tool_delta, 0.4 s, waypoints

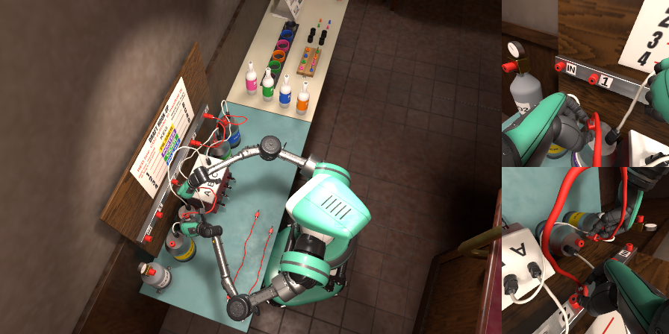R -386 1494 644, -54 62 57, -28 50 -82, 5, tips 15 34 124, 15 62 124, 7 45 62, -10 43 56, -22 42 51. L -372 1564 507, -27 69 67, 93 0 37, 7, tips 16 -30 124, 16 -58 126, 7 -45 63, -10 -43 56, -22 -42 51. Base. Camera 1857, -4 89 45, 100 4 0

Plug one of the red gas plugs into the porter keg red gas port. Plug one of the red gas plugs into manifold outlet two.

R517497531501503501495t506535484i507466482m500500500r501499501l501499501 L514484529500499501493t505463483i507536479m500500500r500500500l501501501 B500500500
